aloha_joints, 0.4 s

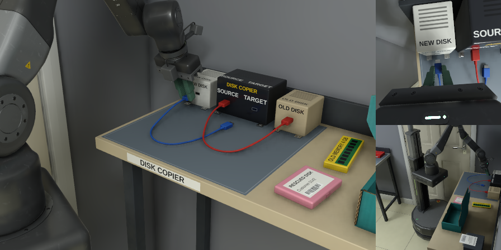R joints -33 43 95 -13 22 25, 571 231 47, 35 12 -93, 32 -95 0, 17. Torso joints 464. Camera -3 -680 454, 49 77 -42, 85 -53 0
[-0.571, 0.746, 1.655, -0.233, 0.377, 0.444, 0.15, 0.464]

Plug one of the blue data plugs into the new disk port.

[-0.568, 0.751, 1.650, -0.231, 0.377, 0.439, 0.00, 0.464]
